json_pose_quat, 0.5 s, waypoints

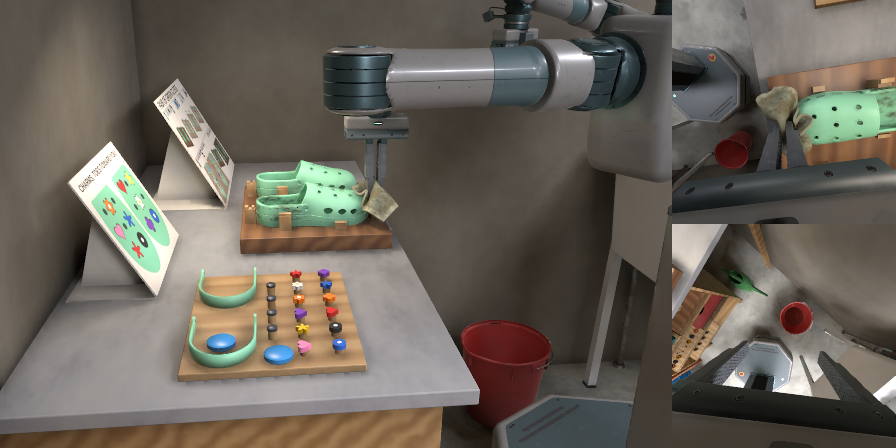R 507 -124 248, 0 0 -100, 0 -100 0, 128. L 424 411 98, 0 0 -100, 52 86 0, 8. Base. Camera -581 1276 501, 75 -57 -34, -60 -80 0
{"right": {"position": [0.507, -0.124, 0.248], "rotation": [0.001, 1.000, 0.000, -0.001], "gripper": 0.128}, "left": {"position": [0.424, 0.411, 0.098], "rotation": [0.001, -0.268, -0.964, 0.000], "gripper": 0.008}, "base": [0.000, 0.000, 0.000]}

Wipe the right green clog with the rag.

{"right": {"rotation": [0.000, 1.000, 0.000, -0.001]}, "left": {"position": [0.425, 0.411, 0.098], "rotation": [0.001, -0.266, -0.964, 0.000], "gripper": 0.004}}
